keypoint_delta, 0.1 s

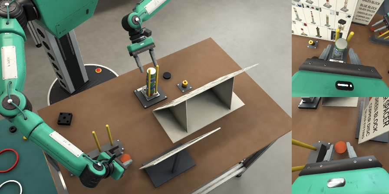R -85 1037 388, 46 71 54, 75 0 -66, 40. L 15 886 758, 35 70 -62, -87 0 -50, 60. Camera 1080, 0 83 56, 100 0 0

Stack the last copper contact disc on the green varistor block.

R502438503529500480496500497 L499504533497500497505500502
